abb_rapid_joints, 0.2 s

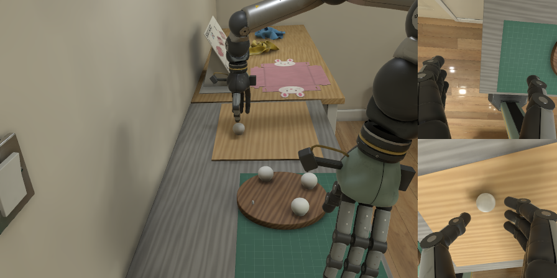R joints 101 34 -132 52 -65 29 -151, 658 -428 83, 1 1 -100, -12 -99 -1, 54, tips 0 -37 145, 23 35 147, 0 36 147, -23 35 147. L joints 140 65 -134 125 -72 5 -125, 485 345 221, 26 -1 -97, 0 -100 1, 126, tips 0 76 145, 23 -74 147, 0 -74 147, -23 -74 147. Torso joints 720. Base. Camera 599 802 617, 12 -88 -45, -99 -10 -7
T_ROB_R: MoveAbsJ [101.1,34.0,-132.1,52.5,-64.8,28.6,-151.2], vmax, fine, tool0;
T_ROB_R: g_MoveTo 54.4;
T_ROB_R: Set_thumb [0.0,-36.6,144.7];
T_ROB_R: Set_index [23.0,34.7,146.7];
T_ROB_R: Set_middle [0.0,35.5,146.9];
T_ROB_R: Set_ring [-23.0,34.7,146.7];
T_ROB_L: MoveAbsJ [140.4,64.9,-134.1,124.8,-72.1,5.5,-124.9], vmax, fine, tool0;
T_ROB_L: g_MoveTo 126.1;
T_ROB_L: Set_thumb [0.0,75.7,144.9];
T_ROB_L: Set_index [23.0,-74.0,146.6];
T_ROB_L: Set_middle [0.0,-74.0,146.6];
T_ROB_L: Set_ring [-23.0,-74.0,146.6];
Set_torso [720.3];
Set_base [0.0,0.0,0.0];

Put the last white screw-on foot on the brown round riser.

T_ROB_R: MoveAbsJ [98.5,33.0,-132.0,50.7,-62.9,28.5,-150.6], vmax, fine, tool0;
T_ROB_R: Set_thumb [0.0,-36.6,144.6];
T_ROB_R: Set_index [23.0,35.4,146.5];
T_ROB_R: Set_middle [0.0,35.2,146.9];
T_ROB_R: Set_ring [-23.0,35.6,146.7];
Set_base [-0.1,-0.1,0.0];
